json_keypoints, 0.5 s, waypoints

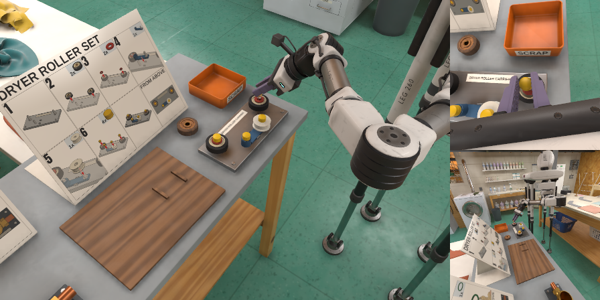R 438 -436 80, 28 -62 -73, -91 -42 1, 20. Base. Camera 1085 114 763, -46 -49 -74, -73 68 1
{"arm": {"points": [404.0, -361.7, 167.6, 456.1, -428.0, 80.0, 420.1, -444.9, 80.4]}, "base": [0.0, 0.0, 0.000]}

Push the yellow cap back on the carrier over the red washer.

{"arm": {"points": [401.7, -360.9, 158.7, 444.2, -431.4, 70.8, 426.1, -439.8, 71.0]}, "base": [-0.1, -0.2, 0.000]}
